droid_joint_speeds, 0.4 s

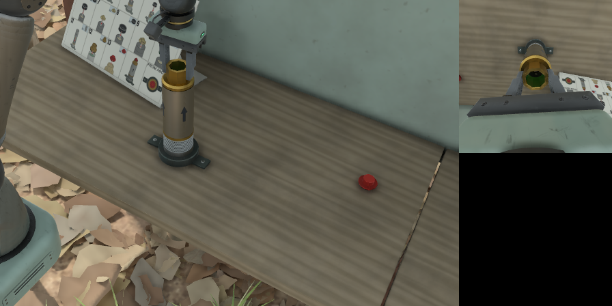R joints 53 19 44 102 -14 65 -11, 489 -137 256, 0 0 -100, -11 99 0, 47. Torso joints 538. Base. Camera -305 -671 967, 63 31 -71, 50 -87 6

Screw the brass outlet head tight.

[-0.31, -0.06, -0.40, 0.00, 0.15, -0.03, 1.93, 0.69, 0.002, 0.000, 0.000, 0.000]
